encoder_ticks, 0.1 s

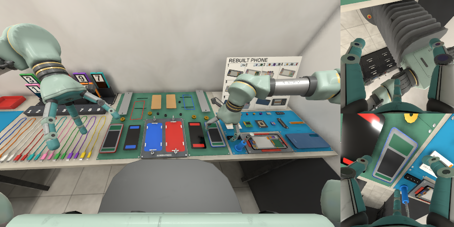R joints 108 50 -118 122 -112 86 -49, 417 -246 55, 0 0 -100, 4 -100 0, 119, tips 0 -68 146, 58 33 146, -58 34 146. L joints 103 63 -84 115 -76 123 -44, 285 233 251, -55 -42 -72, 49 -86 13, 142, tips 0 82 147, 71 -41 147, -71 -41 147. Torso joints 287. Base. Head 0 48. Camera 104 0 517, 67 0 -75, 0 -100 0
3281,2619,707,3431,772,3028,1489,119,0,-68,146,58,33,146,-58,34,146,3221,2769,1088,3353,1187,3447,1548,142,0,82,147,71,-41,147,-71,-41,147,287,0,0,2048,2048,2594

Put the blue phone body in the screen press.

3280,2619,707,3431,772,3028,1490,119,0,-67,146,58,34,146,-58,34,146,3319,2752,1009,3352,1074,3439,1440,142,0,82,147,71,-41,147,-71,-41,147,287,0,0,2048,2048,2594
